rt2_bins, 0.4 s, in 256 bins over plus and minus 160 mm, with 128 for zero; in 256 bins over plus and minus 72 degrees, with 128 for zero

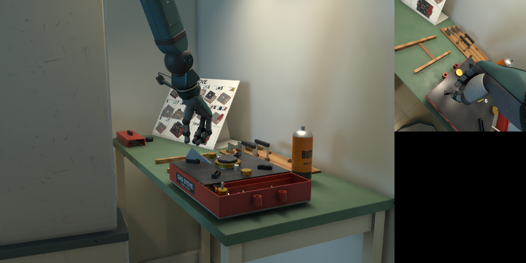R 305 -387 137, 4 25 -97, 29 -93 -23, 14, tips 15 32 124, 21 61 126, 4 61 125. Base. Camera -792 -52 383, 93 -30 -19, -31 -95 -1

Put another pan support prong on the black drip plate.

0 127 127 130 157 137 81 218 128 128 128 128 128 128 128 128 128 128 128 128
